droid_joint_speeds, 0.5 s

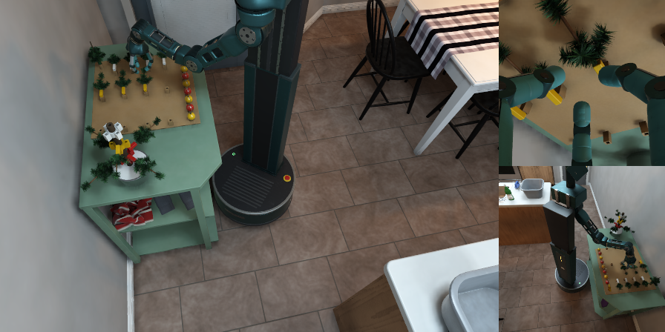R joints 88 41 68 -10 -71 -151, 106 -585 948, 16 -4 -99, 40 92 2, 37, tips 0 -27 152, 23 14 152, -23 13 153. Torso joints 720. Base. Camera 971 432 2048, -48 -23 -85, -47 88 2

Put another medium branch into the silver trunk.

[0.02, -0.02, 0.01, 0.01, 0.04, -0.12, 0.75, 0.000, 0.000, 0.000, 0.000, 0.000, 0.000, 0.000, 0.000, 0.000, 0.000, 0.000, 0.000, 0.000]
